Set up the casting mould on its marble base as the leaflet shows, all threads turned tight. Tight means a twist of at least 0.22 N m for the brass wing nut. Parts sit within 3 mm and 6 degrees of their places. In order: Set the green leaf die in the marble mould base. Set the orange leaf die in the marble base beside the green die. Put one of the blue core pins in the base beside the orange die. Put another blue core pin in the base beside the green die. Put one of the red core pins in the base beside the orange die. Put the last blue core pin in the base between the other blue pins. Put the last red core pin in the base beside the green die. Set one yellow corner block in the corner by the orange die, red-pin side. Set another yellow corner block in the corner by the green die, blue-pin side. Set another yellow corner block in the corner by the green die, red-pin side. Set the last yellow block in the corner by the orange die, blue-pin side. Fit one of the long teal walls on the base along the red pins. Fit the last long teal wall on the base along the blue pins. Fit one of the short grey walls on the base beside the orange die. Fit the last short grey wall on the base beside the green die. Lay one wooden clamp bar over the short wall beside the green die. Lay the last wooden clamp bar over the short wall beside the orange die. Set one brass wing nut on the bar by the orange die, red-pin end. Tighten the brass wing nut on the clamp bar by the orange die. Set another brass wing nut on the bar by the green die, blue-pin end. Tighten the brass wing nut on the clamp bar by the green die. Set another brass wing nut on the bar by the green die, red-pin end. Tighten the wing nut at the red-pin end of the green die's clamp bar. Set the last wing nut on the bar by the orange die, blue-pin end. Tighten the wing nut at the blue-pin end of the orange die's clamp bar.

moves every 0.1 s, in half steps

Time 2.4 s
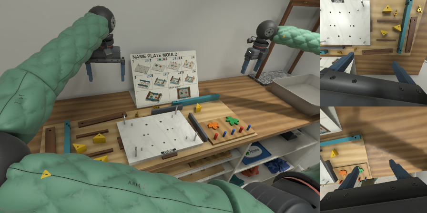C537 R636605474500600500590500543087e757567441 L460596407500600500401500483110e448566283

R471564430500470500500 L427538441500566500500e487552455
R471564430499468502500 L427536439500568500500e489554456
R471568428499468502500 L425538439499570502500e491556456
R473568431499468502500e474520520 L427538441499570502500e494552459
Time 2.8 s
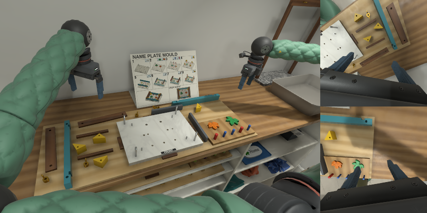C537 R628621457500600500576500565077e755572444 L441607393500600500408500539110e446579271

R471566430500468500500e469518523 L427538441500570500500e496548460
R470568428500468500500e462522525 L423540438500572500500e496548460
R470566426500468500500e457526528 L423540438499570502500
R471564430499468502500e458524526 L427536441499568502500
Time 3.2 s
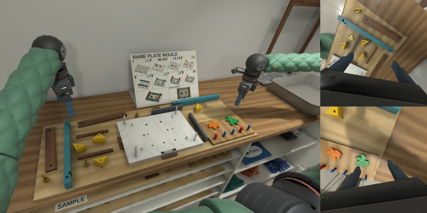C537 R621636442500600501558499581077e748575449 L425616380500600500440500580110e446591260

R472562433498470501500 L431534442499566502500
R475558438498472499500 L436532446500562500500
R483540454500480500500 L453522460500546500500
R490528468499486502500 L470514473499530502500
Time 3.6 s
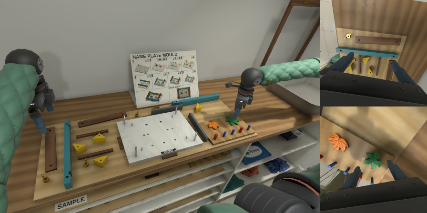C537 R616647430500600500543500590077e740580453 L412623370501600500476500597110e447600253

R498512485 L487502486501516502500
R502502494500498500500
hold
hold
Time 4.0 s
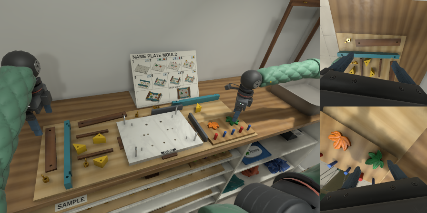C537 R616649429500600500541500591077e739581454 L411623369500600501480499598110e447601252

hold
hold
R504496499 L504494499
R506496500 L506492502
L506492502
